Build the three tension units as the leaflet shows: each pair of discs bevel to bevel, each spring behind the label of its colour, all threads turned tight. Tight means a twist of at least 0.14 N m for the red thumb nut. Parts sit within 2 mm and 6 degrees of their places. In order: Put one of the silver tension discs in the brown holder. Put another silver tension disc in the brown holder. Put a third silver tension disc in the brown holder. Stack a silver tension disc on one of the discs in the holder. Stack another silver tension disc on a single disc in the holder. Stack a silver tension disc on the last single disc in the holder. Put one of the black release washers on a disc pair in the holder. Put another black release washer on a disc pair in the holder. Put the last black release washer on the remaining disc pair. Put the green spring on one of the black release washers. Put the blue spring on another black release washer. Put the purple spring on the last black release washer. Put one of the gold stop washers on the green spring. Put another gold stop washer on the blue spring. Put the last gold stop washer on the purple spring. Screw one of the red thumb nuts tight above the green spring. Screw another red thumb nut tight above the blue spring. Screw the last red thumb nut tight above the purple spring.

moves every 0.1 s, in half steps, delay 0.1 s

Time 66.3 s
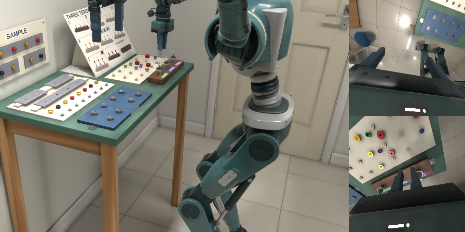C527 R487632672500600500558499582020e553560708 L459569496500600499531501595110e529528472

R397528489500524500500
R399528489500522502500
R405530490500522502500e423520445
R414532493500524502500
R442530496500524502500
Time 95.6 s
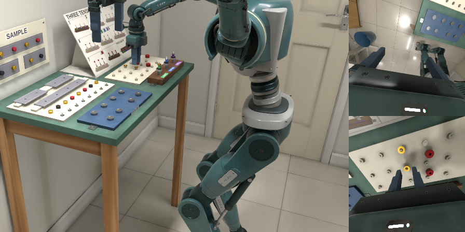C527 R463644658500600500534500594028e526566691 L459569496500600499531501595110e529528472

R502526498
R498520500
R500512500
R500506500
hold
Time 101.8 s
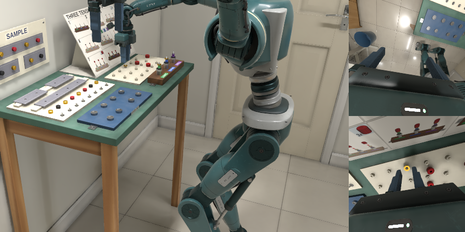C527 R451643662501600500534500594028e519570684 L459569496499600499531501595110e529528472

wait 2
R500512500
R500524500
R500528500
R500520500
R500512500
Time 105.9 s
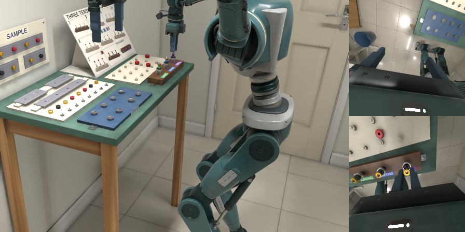C527 R504633674500600500534500594017e565563713 L459569496500600499531501595110e529528472

R500512500
R500512500
R500512500
R500508500
R500504500
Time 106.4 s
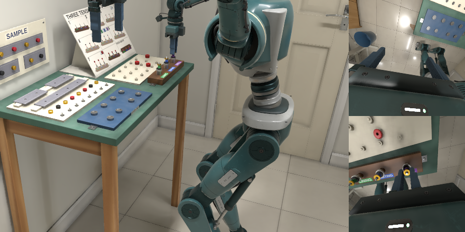C527 R503636674500600500534500594017e565564713 L459569496500600499531501595110e529528472

hold
hold
R500500500500500500511
hold
hold
hold
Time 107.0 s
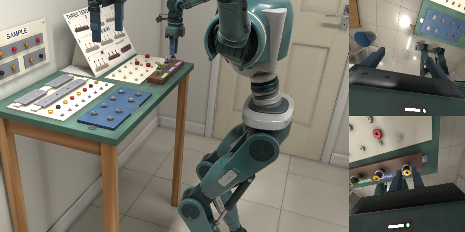C527 R503636674500600500534500594028e565564713 L459569496500600499531501595110e529528472

R500494500
R500482500
R482472496
R452474493500500500503e459478486
R425492490e432480477
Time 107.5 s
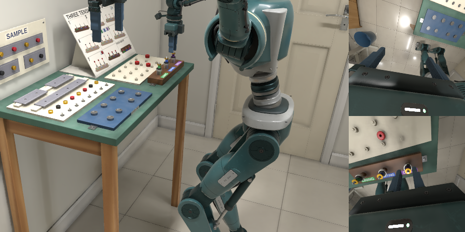C527 R501632674500600500534500594028e564563713 L460569496499600499531501595110e529528472

R409516486e415492469
R409536486
R415546487
R437546491
R464540494
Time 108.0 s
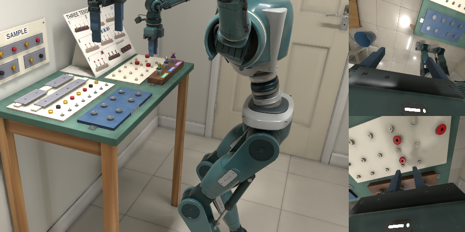C527 R477640670501600500534500594031e541564703 L459569496500600499531501595110e529528472

R486526498
hold
R500502502
hold
hold
R500500500
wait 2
R500514500
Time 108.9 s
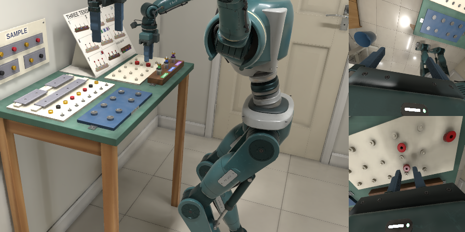C527 R476643670500600500534500594031e539565702 L459569496500600499531501595110e529528472

R500528500
R500534500
R500528498
R500516498
R500506500
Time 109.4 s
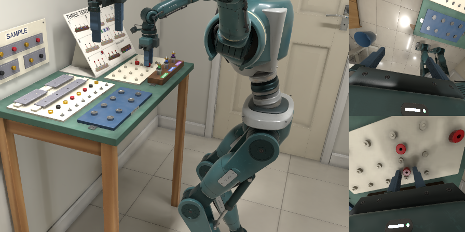C527 R476649670500600500534500594031e538568702 L459569496500600499531501595110e529528472

hold
R500500500500500500482
hold
hold
hold
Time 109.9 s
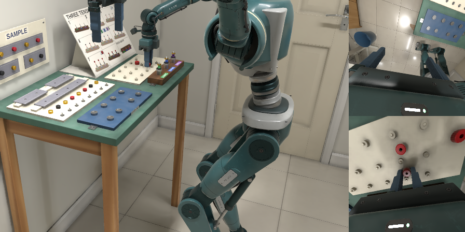C527 R476650670500600500534500594020e538569702 L459569496500600499531501595110e529528472

hold
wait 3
R500486500
R500468498
R504444486e506470499
R511430471e508460497
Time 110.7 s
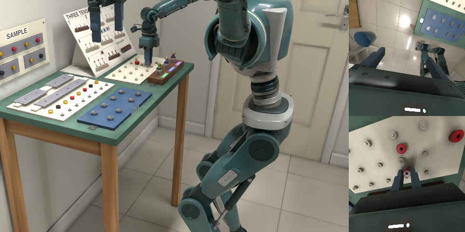C527 R476647670500600500534500594019e538567702 L459569496500600499531501595110e529528472

R522434442e503460492
R531448419e493466487
R534460405e484470480
R535466403e479472476
R534478405e473478471
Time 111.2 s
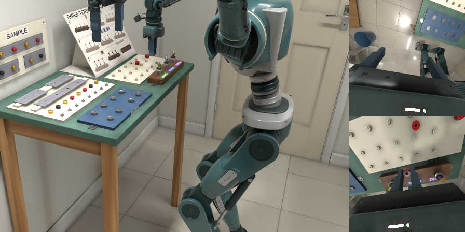C527 R482632654500600501534499594019e537558699 L459569496500600499531501595110e529528472

R532492413e469484468
R525508438e475494475
R514514465
R505512487498500500500
hold
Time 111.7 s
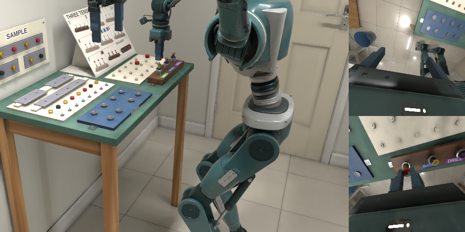C527 R489631635500600501534499594019e531555692 L459569496500600499531501595110e529528472

R500500500
hold
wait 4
R500504500
R500508500
R500510500
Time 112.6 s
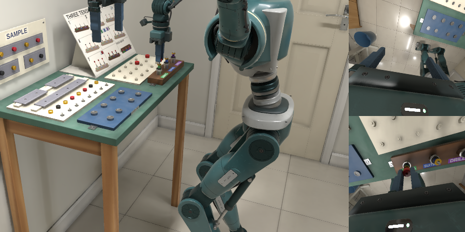C527 R489632634500600500534500594019e531555692 L459569496500600499531501595110e529528472

R500508500
R500508500
hold
hold
hold
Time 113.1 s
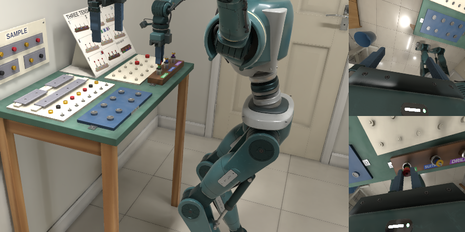C527 R489633634500600500534500594019e530556692 L459569496500600499531501595110e529528472

R500500500500546500500
R500500500500592500500e499484492
R500500500500610500500
R500500500500612500500
R500500500500614500500
